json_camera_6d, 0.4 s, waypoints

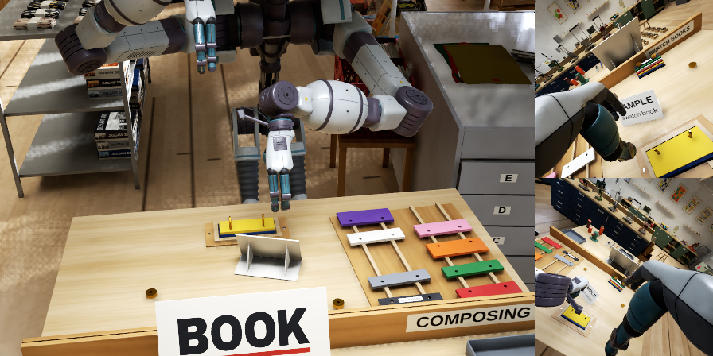R -152 -301 1570, 2 86 50, 17 49 -85, 119, tips 21 -14 152, 30 130 154, 6 130 155. L 22 47 1662, 0 87 49, -12 -49 87, 64, tips 21 -16 153, 30 -100 155, 6 -100 155. Base. Camera 1022, -2 -86 -50
{"right": {"position": [-0.152, -0.301, 1.570], "rotation": [0.986, -0.099, 0.134, 0.165, 0.492, -0.855], "gripper": 0.119, "thumb": [0.021, -0.014, 0.152], "index": [0.030, 0.130, 0.154], "middle": [0.006, 0.130, 0.155]}, "left": {"position": [0.022, 0.047, 1.662], "rotation": [-0.993, 0.062, -0.104, -0.121, -0.486, 0.865], "gripper": 0.064, "thumb": [0.021, -0.016, 0.153], "index": [0.030, -0.100, 0.155], "middle": [0.006, -0.100, 0.155]}, "base": [0.000, 0.000, 0.000]}

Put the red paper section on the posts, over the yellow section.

{"right": {"position": [-0.152, -0.301, 1.571], "rotation": [0.986, -0.098, 0.134, 0.165, 0.493, -0.854], "gripper": 0.119, "thumb": [0.021, -0.014, 0.152], "index": [0.030, 0.130, 0.154], "middle": [0.006, 0.130, 0.155]}, "left": {"position": [0.159, 0.083, 1.600], "rotation": [-0.990, 0.072, -0.119, -0.139, -0.489, 0.861], "gripper": 0.064, "thumb": [0.021, -0.015, 0.153], "index": [0.030, -0.101, 0.155], "middle": [0.006, -0.100, 0.155]}, "base": [0.000, 0.000, 0.000]}
